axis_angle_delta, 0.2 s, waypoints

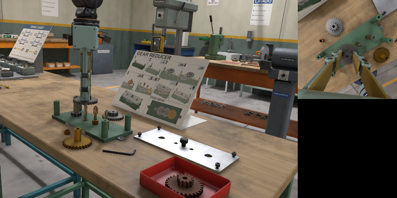R 620 -73 122, 0 0 -100, -66 -76 0, 40. Base. Camera 37 -883 356, 74 63 -24, 66 -75 7

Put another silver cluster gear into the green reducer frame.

position: 0.0 0.0 -0.7; rotation: 0.02 -0.60 0.80 0.6; gripper: 3.1
base: 0.0 0.0 0.0
